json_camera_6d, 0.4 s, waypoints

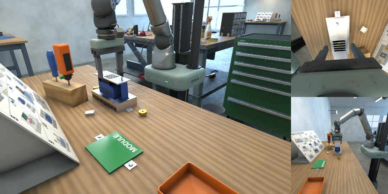R -129 -93 671, 2 90 43, -74 30 -60, 76. Base. Camera 321, -2 -91 -42
{"arm": {"position": [-0.129, -0.093, 0.671], "rotation": [0.676, 0.301, -0.673, -0.737, 0.304, -0.604], "gripper": 0.076}, "base": [0.000, 0.000, 0.000]}

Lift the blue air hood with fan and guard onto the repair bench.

{"arm": {"position": [-0.128, -0.048, 0.693], "rotation": [0.678, 0.300, -0.671, -0.735, 0.304, -0.607], "gripper": 0.076}, "base": [0.000, 0.000, 0.000]}
